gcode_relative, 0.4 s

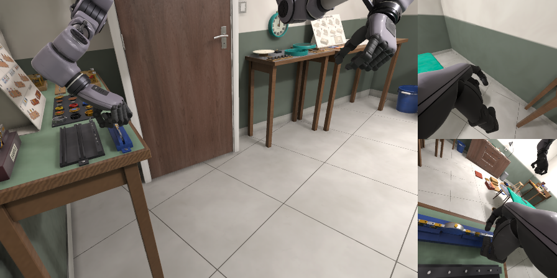R 355 -433 906, 0 -1 -100, 20 98 -1, 3, tips 16 34 108, 22 60 109, 5 43 74, -11 40 66, -27 38 59. L 608 107 1056, -28 -57 -77, -93 35 7, 32, tips 15 -14 109, 24 -79 111, 5 -43 74, -11 -40 66, -27 -38 59. Base. Camera 1064 -370 1197, -85 26 -47, 32 94 -6

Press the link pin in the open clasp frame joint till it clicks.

T1 G91 G1 X0.9 Y-6.7 Z-9.4 A1.7 B0.1 C0.0 S3.2
T2 G91 G1 X0.0 Y0.0 Z0.0 A0.0 B0.0 C0.0 S32.4
